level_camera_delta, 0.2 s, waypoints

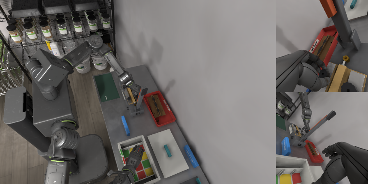R 41 937 266, 17 89 42, 34 -45 83, 81, tips 13 -11 103, 18 89 104, 3 89 105, -11 90 102, -24 88 86. L 61 1044 733, 0 100 0, -98 0 19, 16, tips 14 -27 104, 20 -55 105, 4 -55 105, -8 -33 50, -18 -33 45. Base. Camera 1978, 5 80 59, 100 -7 0

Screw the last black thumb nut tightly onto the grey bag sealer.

R500500500t500500500i500500500m500500500r500500500l500500500 L500501501500538500485t501475489i498513495m500514494r500499499l500499498
